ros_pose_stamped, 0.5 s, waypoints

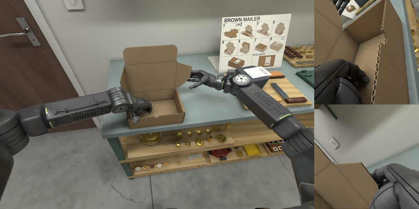R 597 -210 142, -10 98 -18, 99 11 0, 72, tips 12 -3 105, 18 82 106, 3 81 105, -10 82 102, -23 82 89. L 532 -4 15, 5 2 -100, -63 78 -1, 54, tips 11 -5 104, 17 -72 105, 3 -72 105, -10 -73 102, -23 -75 92. Base. Head -8 49. Camera 128 -11 544, 65 -9 -75, -13 -99 0
right_pose: {position: {x: 0.5967, y: -0.2096, z: 0.1419}, orientation: {x: -0.514, y: -0.569, z: -0.428, w: 0.478}}
right_gripper: {position: 0.0715}
right_thumb: {thumb_x: 0.0121, thumb_y: -0.0027, thumb_z: 0.1047}
right_index: {index_x: 0.0182, index_y: 0.0816, index_z: 0.1056}
right_middle: {middle_x: 0.0033, middle_y: 0.0812, middle_z: 0.1052}
right_ring: {ring_x: -0.0104, ring_y: 0.0820, ring_z: 0.1021}
right_little: {little_x: -0.0234, little_y: 0.0817, little_z: 0.0891}
left_pose: {position: {x: 0.5320, y: -0.0039, z: 0.0145}, orientation: {x: -0.334, y: 0.942, z: 0.003, w: 0.026}}
left_gripper: {position: 0.0541}
left_thumb: {thumb_x: 0.0112, thumb_y: -0.0051, thumb_z: 0.1040}
left_index: {index_x: 0.0173, index_y: -0.0718, index_z: 0.1051}
left_middle: {middle_x: 0.0035, middle_y: -0.0720, middle_z: 0.1051}
left_ring: {ring_x: -0.0105, ring_y: -0.0727, ring_z: 0.1018}
left_little: {little_x: -0.0233, little_y: -0.0746, little_z: 0.0919}
base: {forward: 0.0000, left: 0.0000, turn_left: 0.000}
head: {pan: -0.134, tilt: 0.850}

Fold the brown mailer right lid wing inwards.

right_pose: {position: {x: 0.5380, y: -0.1881, z: 0.1332}, orientation: {x: -0.503, y: -0.579, z: -0.419, w: 0.485}}
right_gripper: {position: 0.0713}
right_thumb: {thumb_x: 0.0121, thumb_y: -0.0027, thumb_z: 0.1048}
right_index: {index_x: 0.0172, index_y: 0.0810, index_z: 0.1056}
right_middle: {middle_x: 0.0034, middle_y: 0.0806, middle_z: 0.1052}
right_ring: {ring_x: -0.0103, ring_y: 0.0821, ring_z: 0.1020}
right_little: {little_x: -0.0235, little_y: 0.0820, little_z: 0.0889}
left_pose: {position: {x: 0.5318, y: -0.0019, z: 0.0020}, orientation: {x: -0.335, y: 0.942, z: 0.000, w: 0.027}}
left_gripper: {position: 0.0516}
left_thumb: {thumb_x: 0.0131, thumb_y: -0.0074, thumb_z: 0.1042}
left_index: {index_x: 0.0175, index_y: -0.0708, index_z: 0.1054}
left_middle: {middle_x: 0.0035, middle_y: -0.0721, middle_z: 0.1052}
left_ring: {ring_x: -0.0105, ring_y: -0.0726, ring_z: 0.1018}
left_little: {little_x: -0.0233, little_y: -0.0748, little_z: 0.0921}
